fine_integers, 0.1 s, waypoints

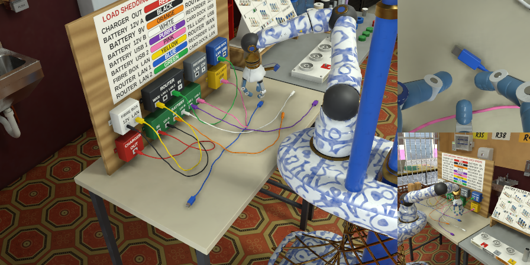R 468 -187 68, 3 -22 -98, -13 97 -22, 28, tips 0 -22 147, 19 10 146, -19 11 147. Base. Camera -273 1089 975, 52 -61 -60, -80 -60 -8
46782,-18674,6842,-2015,30994,-3458,2797,0,-2231,14663,1865,1043,14612,-1912,1146,14672,0,0,0

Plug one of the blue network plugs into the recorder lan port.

46796,-18836,6725,-2000,30959,-3431,2800,0,-2270,14695,1868,1041,14608,-1935,1189,14679,21,-2,-1
